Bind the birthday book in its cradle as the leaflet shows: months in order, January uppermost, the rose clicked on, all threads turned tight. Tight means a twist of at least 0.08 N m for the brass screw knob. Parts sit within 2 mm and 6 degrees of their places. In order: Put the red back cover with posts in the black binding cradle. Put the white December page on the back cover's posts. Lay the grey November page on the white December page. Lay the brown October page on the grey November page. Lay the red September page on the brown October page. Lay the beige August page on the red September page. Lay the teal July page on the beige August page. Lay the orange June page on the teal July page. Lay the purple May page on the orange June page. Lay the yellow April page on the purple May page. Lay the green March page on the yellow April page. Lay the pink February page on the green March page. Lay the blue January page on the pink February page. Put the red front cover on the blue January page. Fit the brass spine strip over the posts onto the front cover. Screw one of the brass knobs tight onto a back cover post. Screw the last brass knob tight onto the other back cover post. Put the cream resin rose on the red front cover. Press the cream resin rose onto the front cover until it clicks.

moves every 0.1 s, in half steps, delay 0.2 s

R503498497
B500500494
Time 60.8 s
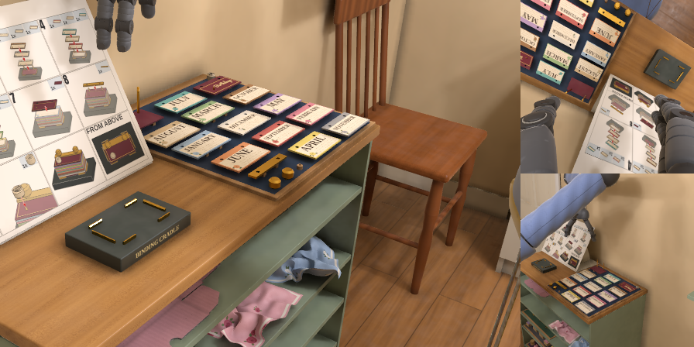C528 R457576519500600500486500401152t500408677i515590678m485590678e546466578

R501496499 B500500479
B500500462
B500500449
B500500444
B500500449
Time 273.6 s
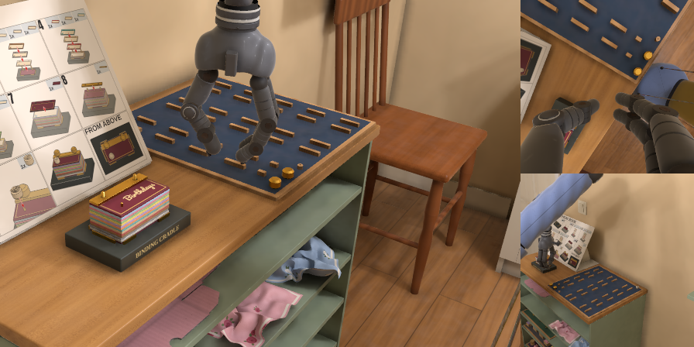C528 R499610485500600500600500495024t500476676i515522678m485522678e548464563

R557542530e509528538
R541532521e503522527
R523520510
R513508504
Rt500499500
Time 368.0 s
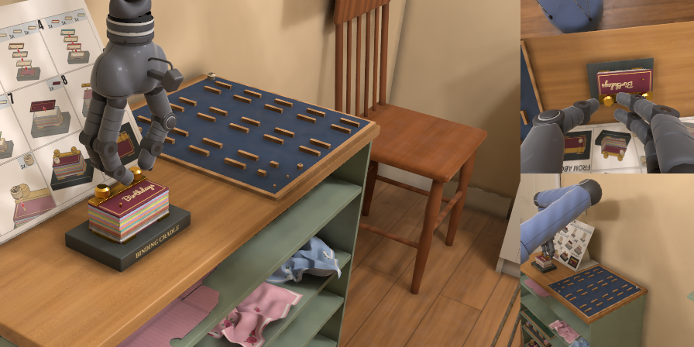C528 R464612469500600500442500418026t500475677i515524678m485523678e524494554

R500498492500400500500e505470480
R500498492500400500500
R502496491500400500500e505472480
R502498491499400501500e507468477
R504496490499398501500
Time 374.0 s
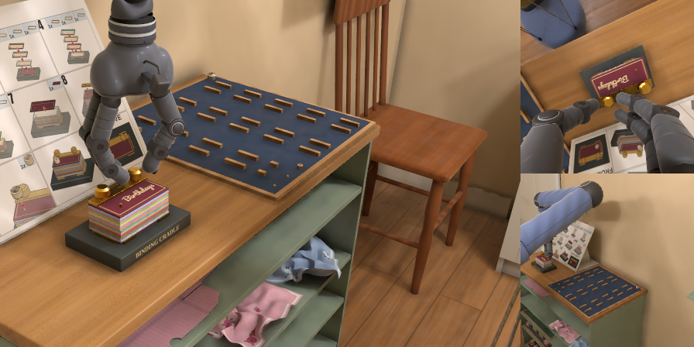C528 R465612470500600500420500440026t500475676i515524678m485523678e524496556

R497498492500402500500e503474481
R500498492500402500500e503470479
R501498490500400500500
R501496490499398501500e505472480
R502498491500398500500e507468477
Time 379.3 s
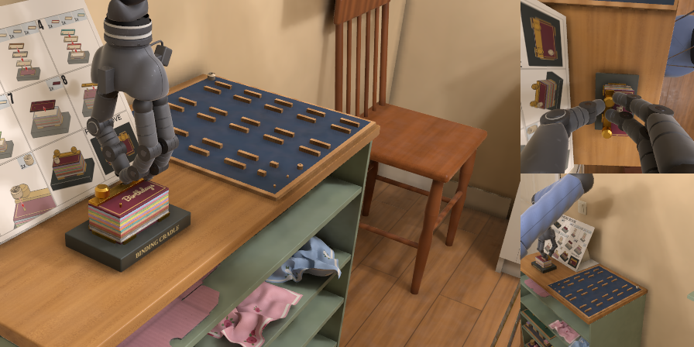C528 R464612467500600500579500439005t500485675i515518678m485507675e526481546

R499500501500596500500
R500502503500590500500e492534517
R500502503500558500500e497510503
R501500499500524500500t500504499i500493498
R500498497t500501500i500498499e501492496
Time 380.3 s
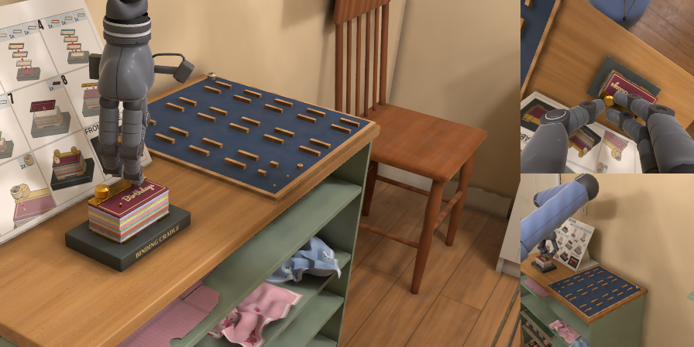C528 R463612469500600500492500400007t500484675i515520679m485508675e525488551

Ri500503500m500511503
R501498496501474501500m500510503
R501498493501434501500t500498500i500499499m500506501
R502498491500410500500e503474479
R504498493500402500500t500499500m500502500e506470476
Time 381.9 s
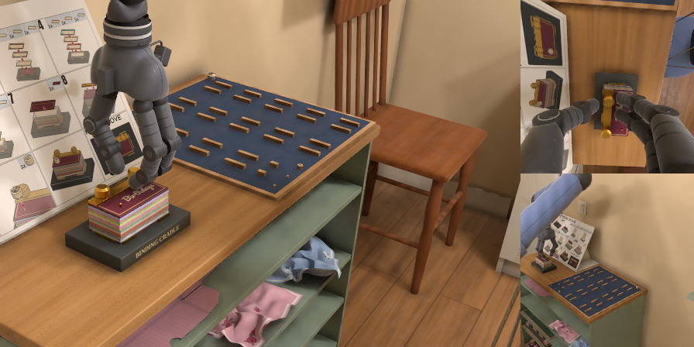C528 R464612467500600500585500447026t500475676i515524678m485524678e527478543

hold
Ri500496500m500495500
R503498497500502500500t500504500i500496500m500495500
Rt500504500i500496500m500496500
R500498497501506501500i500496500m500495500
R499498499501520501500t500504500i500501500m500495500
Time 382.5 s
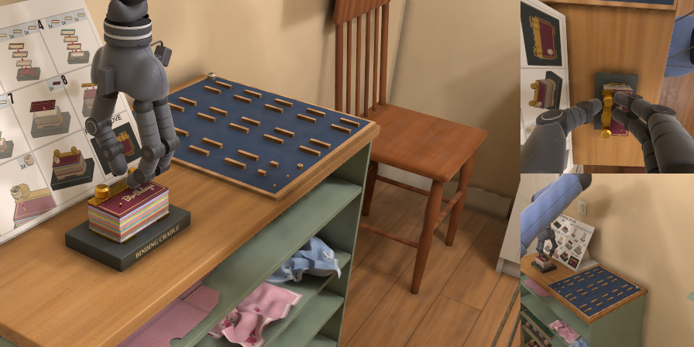C528 R464612467500600500584500446016t500480676i515519678m485518678e527478543

R499500499500536500500t500504500
R499500501500546500500t500501499i500497499m500499499
R500500503500550500500t500504498i500493498m500498498e494520513
R501500501500550500500t500507497i500490497m500495498
R500500500500550500500m500495498
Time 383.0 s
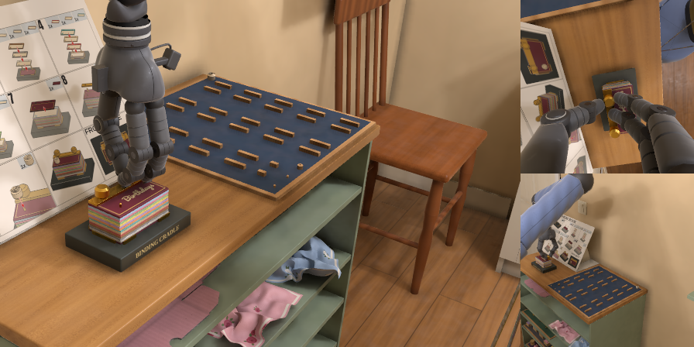C528 R463612467500600500566500425010t500484676i515519678m485513677e526481545

R500500500500550500500t500506498m500497499
R500500500500550500500t500505498i500493498m500500501e495520509
R500498500500550500500t500506498i500492498m500500501
R501498499500548500500t500507497i500491497m500499499
R501500499500532500500i500490497
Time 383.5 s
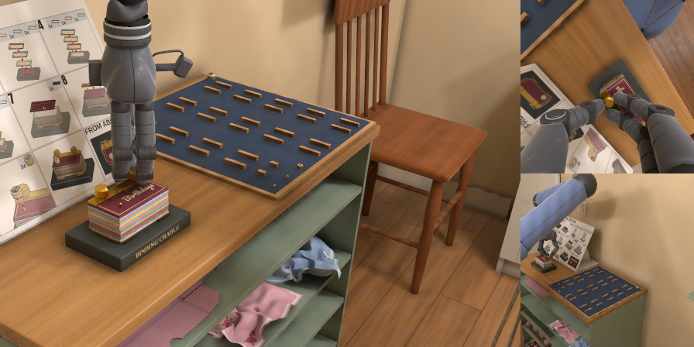C528 R463612468500600500525500403007t500485676i515518678m485509676e525485548

Rt500506498i500493498m500499499
R500496497t500502500i500498500m500501501
Rt500499500i500501500m500502501
R500496497t500497500i500502500m500504501
Rt500496500i500503500m500505501
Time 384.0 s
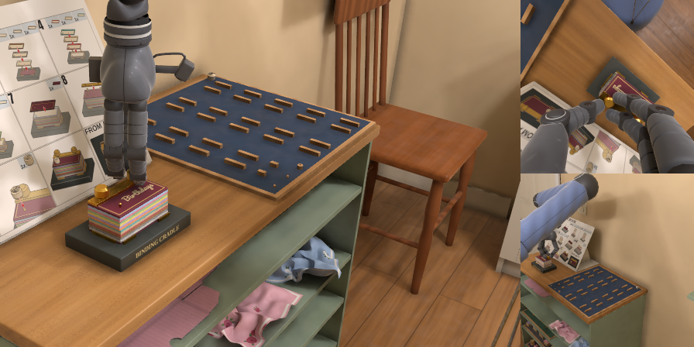C528 R463612469500600500507500400007t500484676i515519679m485508676e525488550

Rt500496500i500504500m500505501
Rt500494500i500506499m500511501
Rt500495500i500503499m500510501
Rt500496501i500501500m500508501
Rm500504501
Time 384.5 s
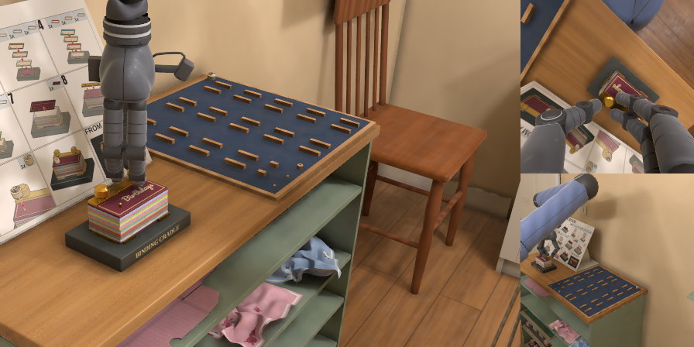C528 R463612468500600500507500400020t500478676i515524678m485517677e525488550

hold
Rt500499500m500502500
Rm500501500
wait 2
R502498491500466500500
R502498489500430500500e502476477
R504498490501416501500
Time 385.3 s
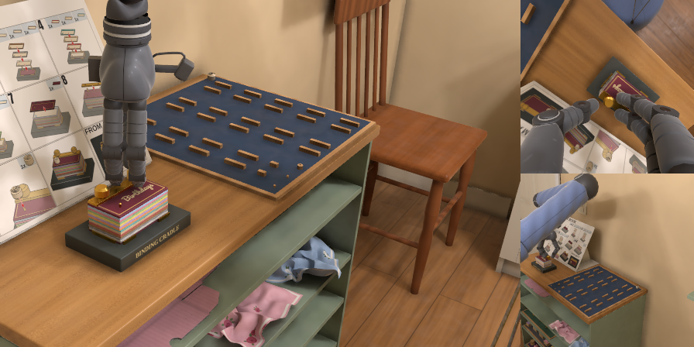C528 R463612468500600500509500400027t500474677i515524678m485524678e525488550

R505496491501414501500
R504498493500414500500
R503496494500422500500e505474480
R501496496500452500500
R503498497500482500500
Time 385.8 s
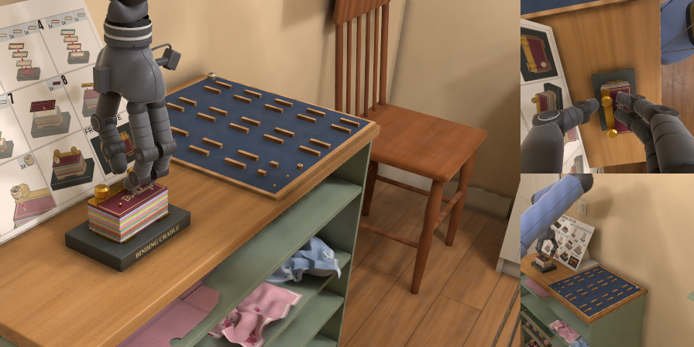C528 R464612466500600500576500436027t500474677i515524678m485524678e526480545

hold
hold
hold
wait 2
R499496499t500505500i500495500m500495500
R497496500
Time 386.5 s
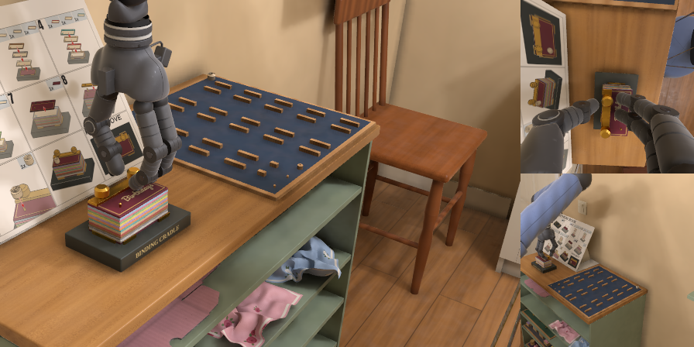C528 R464612466500600500585500447027t500474677i515524678m485524678e527478543

R499496499500502500500t500505500i500495500
R501498499t500505500i500495500m500495500
R501498499500502500500t500505500i500499500m500495500
R500498497501506501500t500505500m500495500
R499498499501520501500t500501500i500498499m500500499
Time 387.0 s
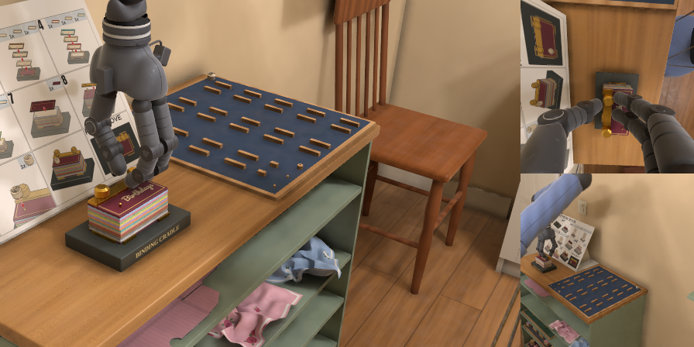C528 R464612467500600500584500446015t500481677i515519679m485518678e527478543

R500500500500536500500t500503498i500493498m500498499
R500500500500546500500t500507497i500490497m500496498
R499502501500550500500t500509496i500489497m500494498e493522510
R499500501500550500500i500491497
R500500500500550500500t500508497i500490497m500496499
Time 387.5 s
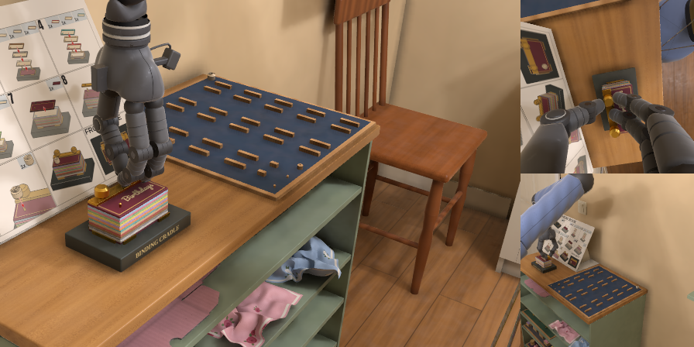C528 R463612467500600500566500425008t500485676i515518678m485513677e526481545

R500500500500550500500
R500500500500550500500e493520510
R500500500500550500500
R501500499500548500500
R501500499500532500500
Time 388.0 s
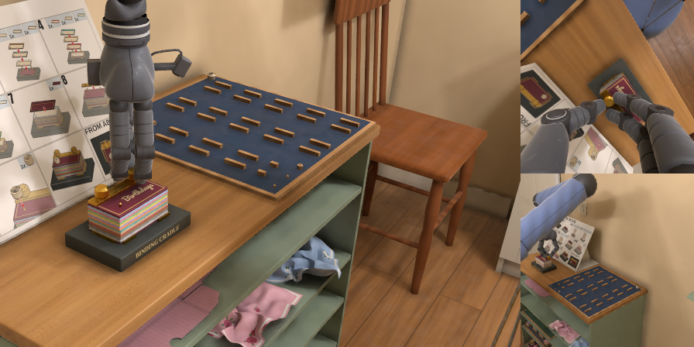C528 R463612468500600500525500403005t500486675i515518678m485508675e525485548

Rt500505498i500492497
R503498497t500502499i500497499
R503496497500502500500t500499500i500501500m500501500
Rt500498500i500502500m500503500
Rt500497500i500503500m500504500
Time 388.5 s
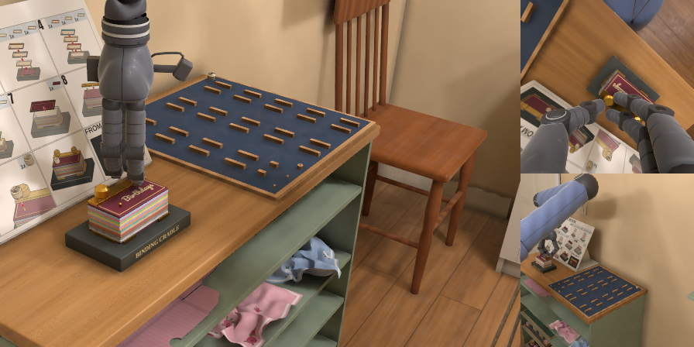C528 R463612468500600500507500400006t500485676i515519679m485508675e525488550

Rt500496500i500504500m500505500
Rt500492500i500505499m500511501
Ri500502499m500511502
Rm500509502
Rt500498501m500505502
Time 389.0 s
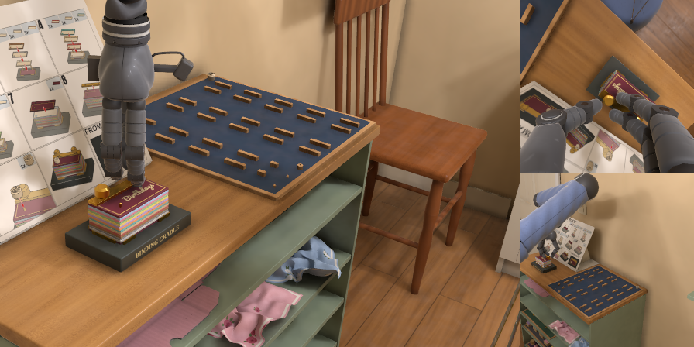C528 R463612468500600500506500400020t500478676i515524678m485516676e525488550

Rm500503501
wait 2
R501498493500464500500e499488486
R502498491501428501500
R502498491501414501500
R504498493500416500500e503478479
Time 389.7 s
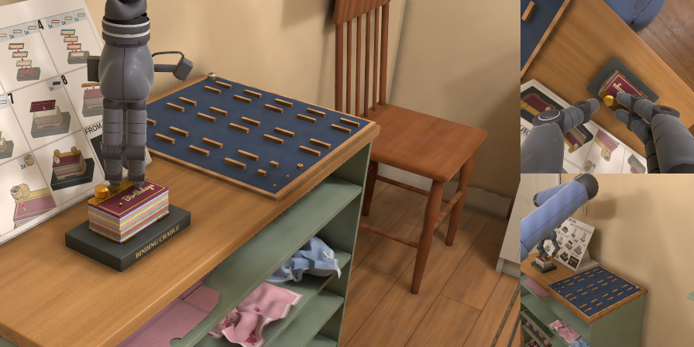C528 R463612468500600500516500401027t500475677i515525678m485524678e525487549

R504498493500414500500e506472476
R504498493500420500500e506474478
R504496496500450500500
R503498497
hold
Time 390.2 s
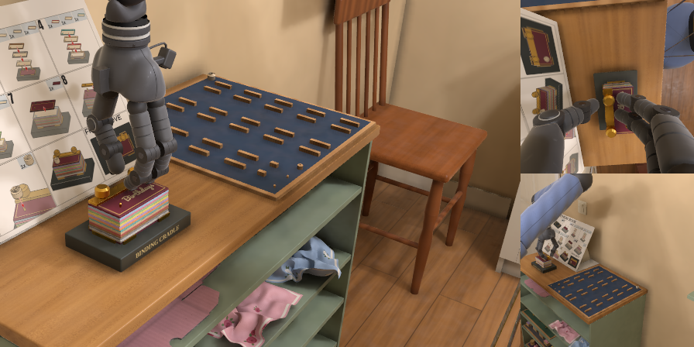C528 R463612467500600500581500441027t500475677i515525678m485524678e526478543

hold
hold
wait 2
Rt500505500i500495500m500496500
hold
R501496499500502500500t500505500i500495500m500496500
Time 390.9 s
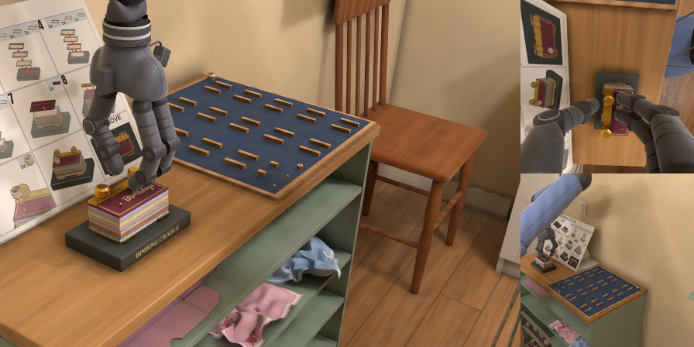C528 R464612467500600500585500447027t500475677i515525678m485524678e527478543

Rt500505500i500495500m500496500
R501498499500502500500t500505500i500499500m500496500
R500498497501506501500t500505500m500496501
R499498499501520501500t500501500m500496501
R500500500500536500500t500501499i500498499m500499500
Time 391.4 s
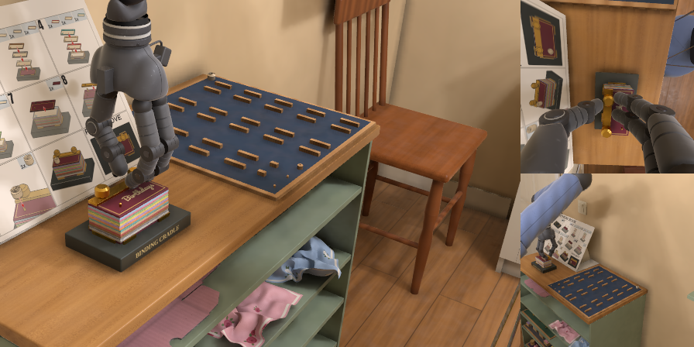C528 R464612467500600500584500446014t500482677i515520679m485518678e527478543

R500500500500546500500t500504498i500494498m500498498
R500500500500548500500t500509496i500492497m500496497e492522509
R500500500500550500500t500511496i500490497m500494497
R500500500500550500500
R501500501500550500500t500508497
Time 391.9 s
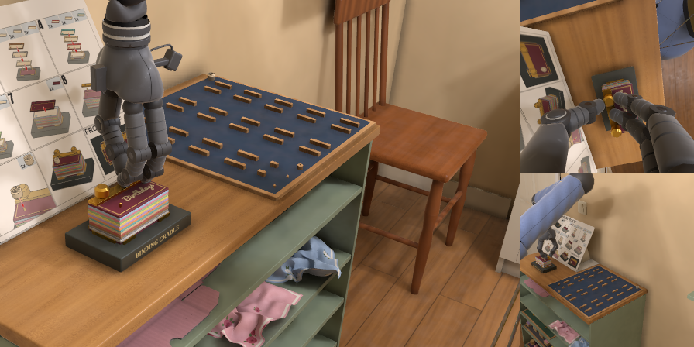C528 R463612467500600500563500422009t500485676i515519678m485514677e526482546

R501500501500550500500e495518509
R503498500500552500500
R501498499500548500500
R503500500501530499500
R503500500501512499500t500505498i500492497
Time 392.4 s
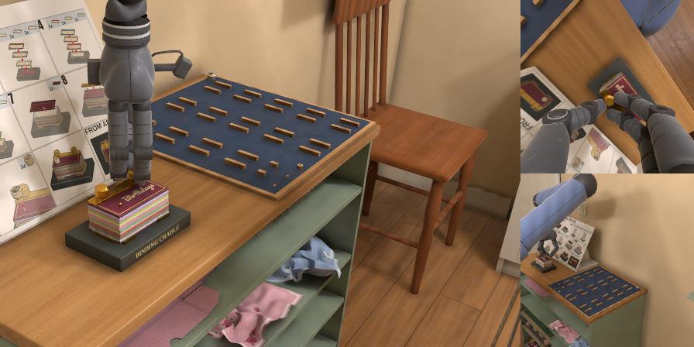C528 R463612468500600500520500402005t500487675i515520678m485509675e525486549

R503498497500504500500t500501499i500497499
R504496498t500499500i500501500m500501500
Rt500497500i500502500m500503500
R503498497t500496500i500503500m500504500
Rt500496500i500504500m500505500
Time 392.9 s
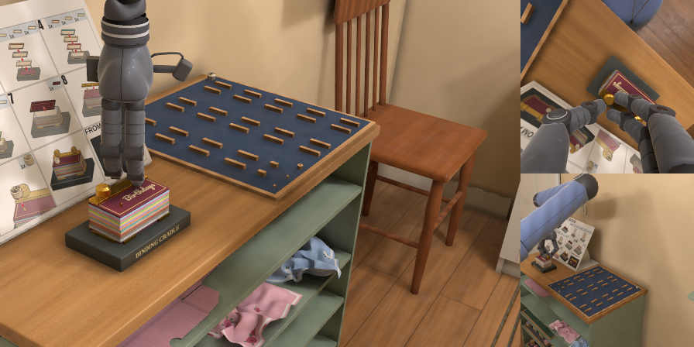C528 R463612468500600500506500400006t500487675i515521678m485509675e525488550

Rt500491501i500505500m500509502
Rt500490501i500501500m500509503
Rt500493501m500508503
Rm500505501
hold
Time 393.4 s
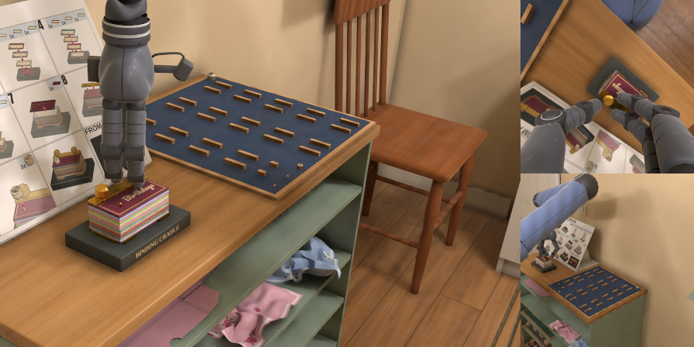C528 R463612468500600500506500400023t500477676i515526679m485519677e525488550

Rm500502500
hold
hold
R503484500t500502499i500498499m500499500
R506472505t500505498i500495498m500497499
R520466529500506500500t500502500i500498500m500499500e523480529
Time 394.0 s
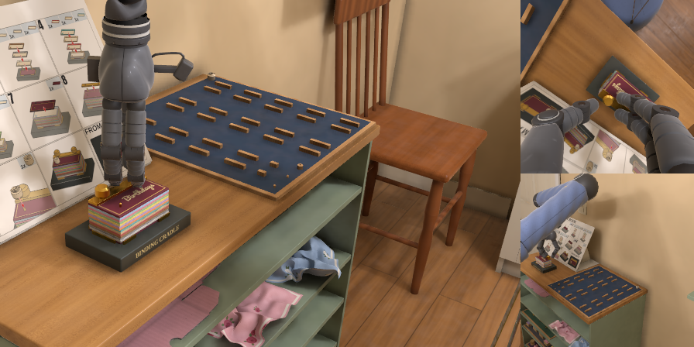C528 R463612468500600500506500400028t500474677i515524678m485524678e525488550

R535470553500514500500t500504499i500496499m500497499e535484553
R546480577500520500500t500507498i500494498m500494498e545492573
R554494589500522500500t500499501i500501501m500500501e551502587
R556500593500522500500i500503501e554510589
R554500592500524500500e558508585
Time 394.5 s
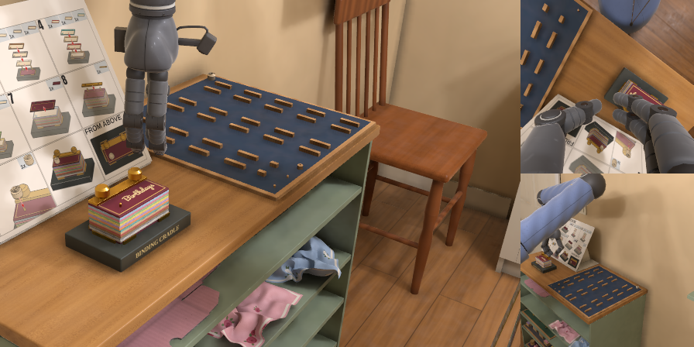C528 R471605482499600500495500400015t500481674i515518676m485519676e533483561

R556498591501524499500
R556496591501522499500m500501500
R556498591501522499500e569510579
R556498593503524500500e575508575
R557498592501524501500e579512574
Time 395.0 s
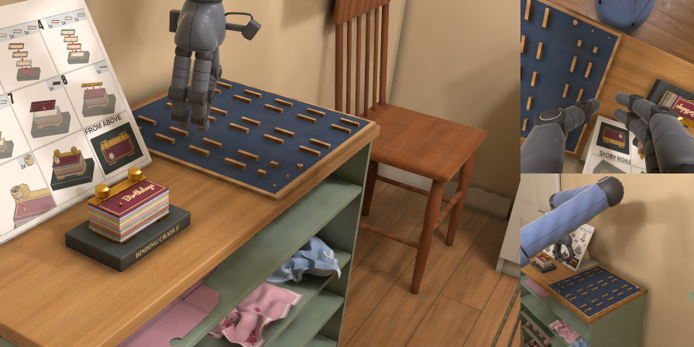C528 R486606507499600500474499403023t500477677i515522678m485522678e550485584

R557498592500522500500e583516572
R557498592501522499500e584516568
R556498591501524499500e584518562
R554498592501524499500e588520561
R554498592503522500500e591522558
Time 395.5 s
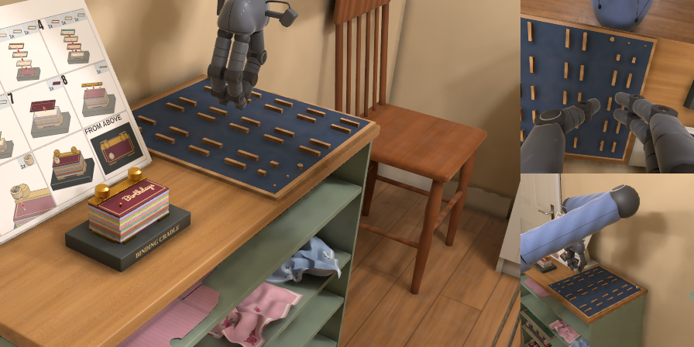C528 R501606532498600500454499411023t500477677i515522678m485522678e573487604

R557498592501522501500e596526555
R554498592500524500500e596526549
R546500595501528499500
R532502599503528500500
R508506599503518500500e557530527
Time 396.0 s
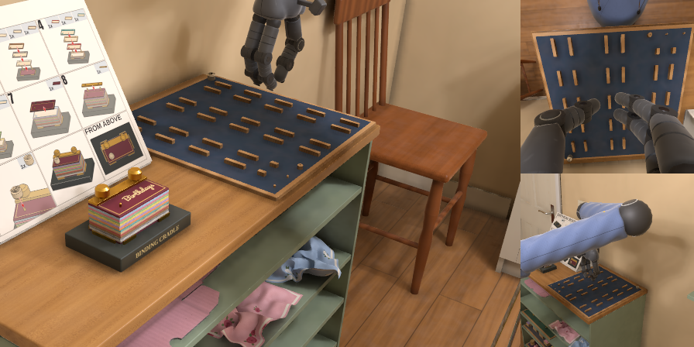C528 R516606557497600500435498424023t500477677i515522678m485522678e599493619

R480510597e529522515
R451512590e496514504
R433514583e471510496
R423512576503500500500e457506491
R423514573e451508488
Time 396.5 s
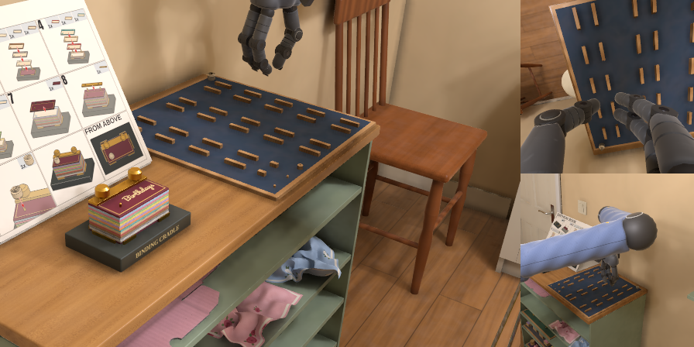C528 R512609583498600500427498431023t500477677i515522678m485522678e611500625

R423520573e451510488
R427526572e448516489
R433530571e450520490
R441534568e453522490
R454528550e463518491
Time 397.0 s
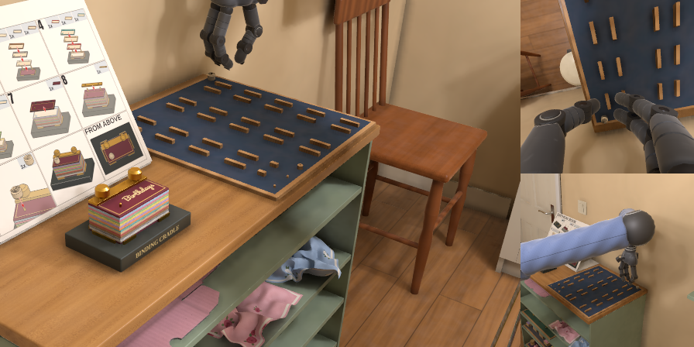C528 R493615604498600500427499431023t500477677i515522678m485522678e599501622

R469518534
R482508516
R489502506
R494498500
hold
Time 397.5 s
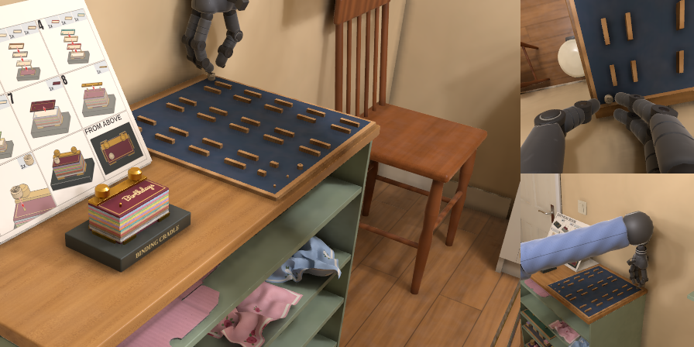C528 R484622615498600501427499431023t500477677i515522678m485522678e591505620

hold
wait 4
R503496497
hold
hold
hold
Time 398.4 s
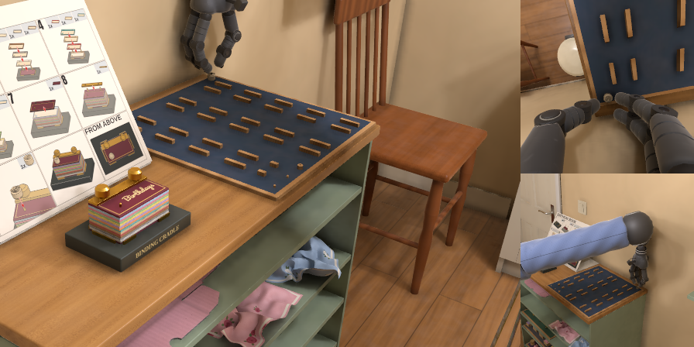C528 R483622615498600501427499431023t500477677i515522678m485522678e590505620

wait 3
R499498501
R497504503
R497510500
R499516499
R501514499
R501512499
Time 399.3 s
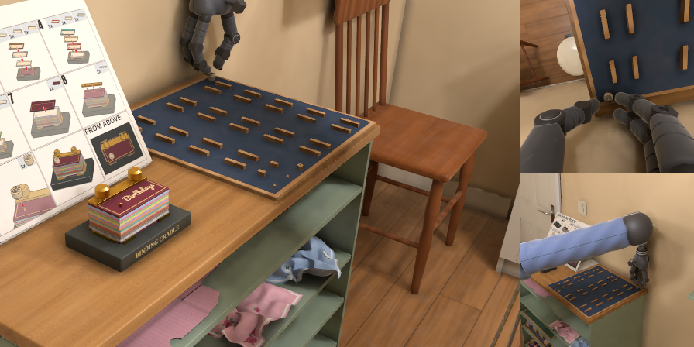C528 R483624616498600501427499431023t500477677i515522678m485522678e589506620

R501508499
R501506499
R503502497
hold
R500498497
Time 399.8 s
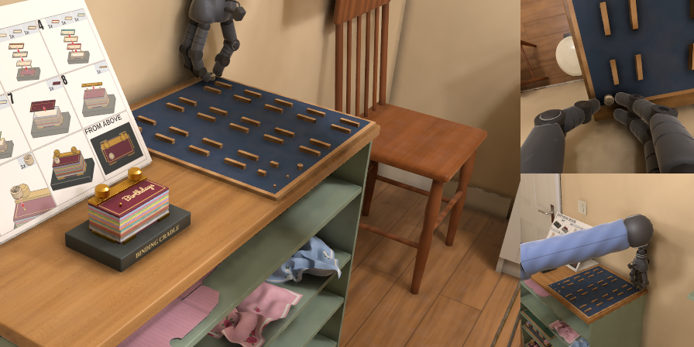C528 R483627616498600501427499431023t500477677i515522678m485522678e589508620

hold
hold
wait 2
R501496499t500504500i500496500m500495500
Rt500505500i500495500
Rt500505500m500495500
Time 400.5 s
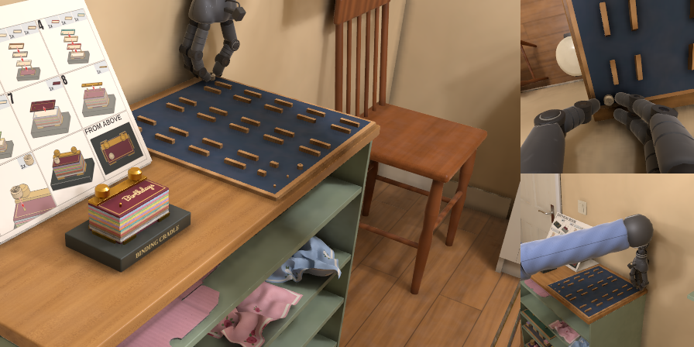C528 R483627616498600501427499431023t500477677i515522678m485522678e589508620

Rt500505500i500495500m500495500
Rt500505500i500495500m500495500
Ri500495500
Rt500502499i500499499m500498499
Rt500503498i500498498
